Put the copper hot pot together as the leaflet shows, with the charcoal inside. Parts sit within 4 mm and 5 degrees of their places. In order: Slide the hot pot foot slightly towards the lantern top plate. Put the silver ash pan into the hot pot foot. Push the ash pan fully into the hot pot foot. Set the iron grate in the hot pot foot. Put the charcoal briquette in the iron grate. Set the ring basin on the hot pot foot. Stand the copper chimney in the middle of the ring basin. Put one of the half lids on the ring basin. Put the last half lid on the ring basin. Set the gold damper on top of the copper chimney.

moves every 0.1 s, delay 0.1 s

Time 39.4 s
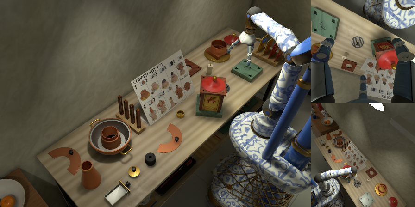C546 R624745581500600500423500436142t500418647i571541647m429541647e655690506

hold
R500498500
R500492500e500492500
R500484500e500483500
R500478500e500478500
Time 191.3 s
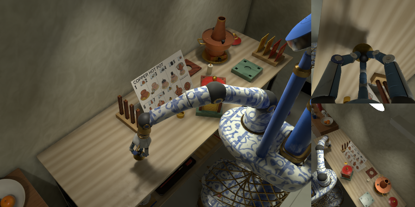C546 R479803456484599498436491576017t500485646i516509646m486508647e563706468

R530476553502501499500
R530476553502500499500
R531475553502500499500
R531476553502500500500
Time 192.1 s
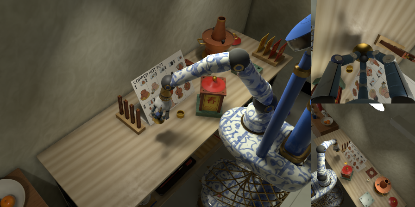C546 R505782500484599502436488576017t500485646i516509646m486508647e585678487

R530476552
R531476553502500500500
R530477552
R530476552502501499500
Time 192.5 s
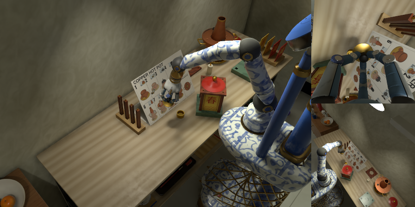C546 R518772522484599504436486575017t500485646i516509646m486508647e596672494

R530476552502501499500
R530476552
R530477551502500500500
R530476551
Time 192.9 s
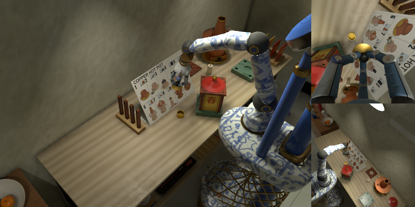C546 R531762543484599506436485576017t500485646i516509646m486508647e605669499

R528477548502500500500
R525480544
R520485534
R513489523
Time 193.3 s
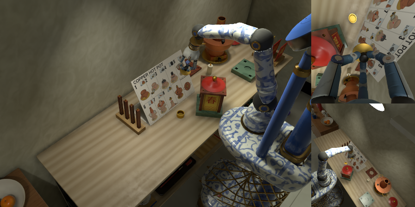C546 R543753564483598508436483575017t500485646i516509646m486508647e609668504

R506494511
R502498503501500500500
R500500500
hold
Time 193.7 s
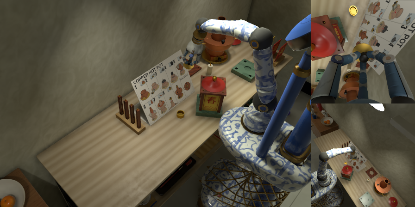C546 R547750570484598509436483575017t500485646i516509646m486508647e609668505

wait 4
R500500500
hold
hold
B501498500
B503490500
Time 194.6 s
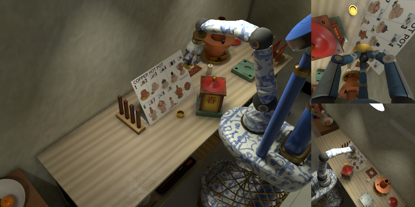C546 R547750570484598509436482575017t500485646i516509646m486508647e609668505

B505479500
B508468500
B511459500
B514450500
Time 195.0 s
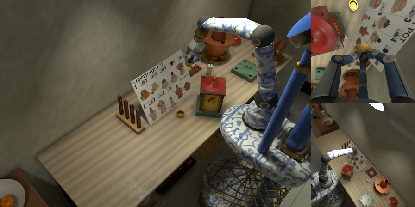C546 R551750577484598509436482575017t500485646i516509646m486508647e613668512

B516443499
B517438499
B518435500
B518434500
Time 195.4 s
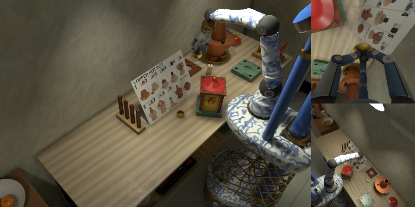C546 R563750598484598509436482575017t500485646i516509646m486508647e625668533

R500500499 B518435500
B517438499
B515444499
B514450500
